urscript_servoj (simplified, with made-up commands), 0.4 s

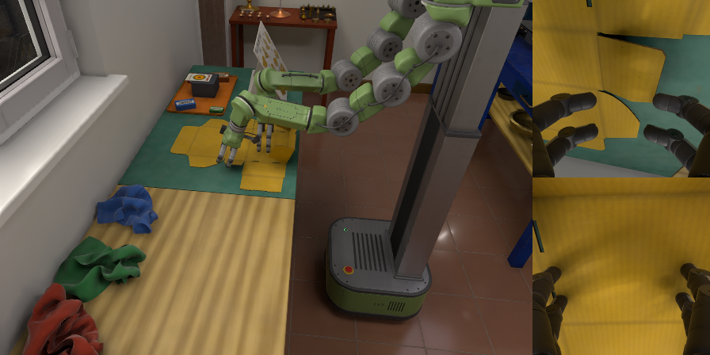R joints -19 20 18 60 41 -121 -30, 549 -35 15, 0 0 -100, 0 100 0, 126, tips 19 -73 146, 18 73 147, -18 72 147, -18 -73 147. L joints -2 30 4 65 37 -94 -59, 679 142 43, 34 -16 -93, 1 99 -16, 54, tips 18 38 133, 18 -32 130, -18 -32 131, -18 32 131. Torso joints 743. Base. Camera 420 1298 877, 7 -78 -62, -99 -11 2
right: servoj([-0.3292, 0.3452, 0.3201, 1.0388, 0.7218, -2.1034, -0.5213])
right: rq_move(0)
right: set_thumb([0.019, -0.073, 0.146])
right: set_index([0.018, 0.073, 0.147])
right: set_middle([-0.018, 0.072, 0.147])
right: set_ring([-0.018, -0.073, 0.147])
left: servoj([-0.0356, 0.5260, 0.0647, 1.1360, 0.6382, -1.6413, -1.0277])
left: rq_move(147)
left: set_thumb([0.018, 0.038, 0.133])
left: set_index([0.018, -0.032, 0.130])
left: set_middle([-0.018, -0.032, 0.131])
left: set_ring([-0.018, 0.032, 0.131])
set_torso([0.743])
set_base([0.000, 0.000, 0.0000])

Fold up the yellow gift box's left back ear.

right: servoj([-0.3313, 0.3511, 0.2952, 1.0271, 0.6952, -2.0619, -0.5424])
right: rq_move(23)
right: set_thumb([0.018, -0.067, 0.149])
right: set_index([0.018, 0.066, 0.149])
right: set_middle([-0.018, 0.071, 0.148])
right: set_ring([-0.018, -0.070, 0.148])
left: servoj([0.0126, 0.5499, 0.0251, 1.0697, 0.6297, -1.5475, -1.1249])
left: rq_move(168)
left: set_thumb([0.018, 0.029, 0.129])
left: set_middle([-0.018, -0.032, 0.130])
set_torso([0.742])
set_base([0.000, 0.000, -0.0005])
